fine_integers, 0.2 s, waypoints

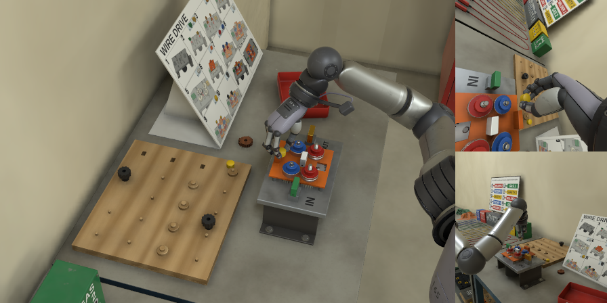R 318 -399 166, 1 0 -100, 91 42 1, 11, tips 13 28 104, 20 52 105, 5 51 105, -8 36 47. Base. Camera 553 514 1075, -9 -71 -70, -99 12 1
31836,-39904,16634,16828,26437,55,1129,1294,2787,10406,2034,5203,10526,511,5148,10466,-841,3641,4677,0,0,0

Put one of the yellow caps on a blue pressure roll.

29921,-39133,16182,15567,27260,-33,0,1456,4057,10008,1823,4403,10328,503,4674,10279,-837,3579,4719,-3,-5,-3
